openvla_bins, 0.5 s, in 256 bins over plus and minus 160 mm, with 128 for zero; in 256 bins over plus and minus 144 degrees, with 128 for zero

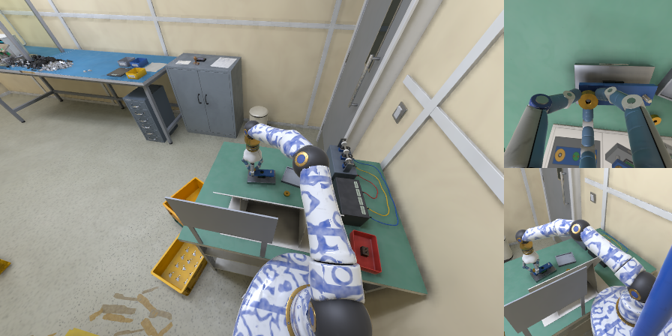R 3 7 920, 0 66 75, 85 40 -35, 24, tips 0 -20 146, 18 10 147, -17 10 147. Base. Head 11 49. Camera 766, 0 -66 -75

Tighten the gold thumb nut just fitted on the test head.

128 128 128 128 105 102 63 128 120 129 136 133 129 119 134 129 128 128 128 128 128
